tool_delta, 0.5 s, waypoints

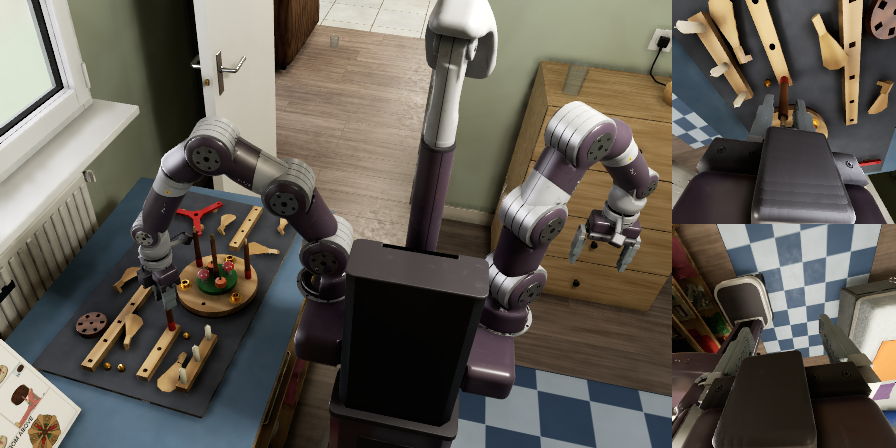R 631 855 918, 0 100 0, 98 0 -21, 94. L -353 1027 911, 1 100 0, -70 0 72, 30. Base. Camera 1166, 3 65 76, 100 -5 0

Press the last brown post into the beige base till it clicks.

R500500500 L500500526500501500500 B500500500
